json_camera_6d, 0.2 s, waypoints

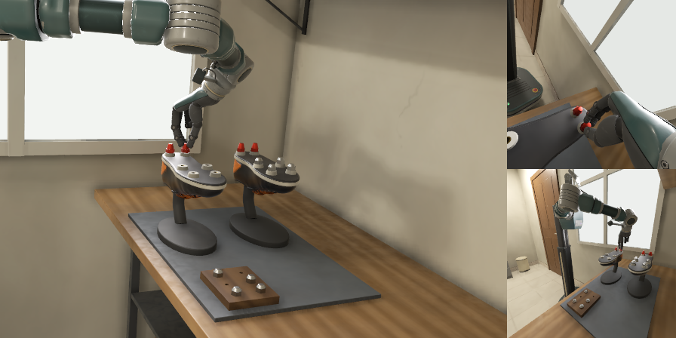R -159 -65 1483, -10 97 24, -85 -21 49, 4, tips 13 37 124, 24 55 125, 7 57 126, -10 43 56, -22 42 51. Base. Camera 533, 10 -96 -25
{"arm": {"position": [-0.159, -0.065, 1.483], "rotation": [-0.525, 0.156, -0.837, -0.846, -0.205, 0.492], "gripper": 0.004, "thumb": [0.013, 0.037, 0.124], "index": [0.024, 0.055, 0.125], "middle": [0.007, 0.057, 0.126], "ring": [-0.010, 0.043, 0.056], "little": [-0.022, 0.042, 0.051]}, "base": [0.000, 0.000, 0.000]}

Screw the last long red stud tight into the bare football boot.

{"arm": {"position": [-0.160, -0.063, 1.482], "rotation": [-0.783, 0.080, -0.617, -0.615, -0.253, 0.747], "gripper": 0.000, "thumb": [0.017, 0.051, 0.119], "index": [0.023, 0.052, 0.124], "middle": [0.006, 0.046, 0.121], "ring": [-0.010, 0.043, 0.056], "little": [-0.021, 0.042, 0.051]}, "base": [0.000, 0.000, 0.000]}
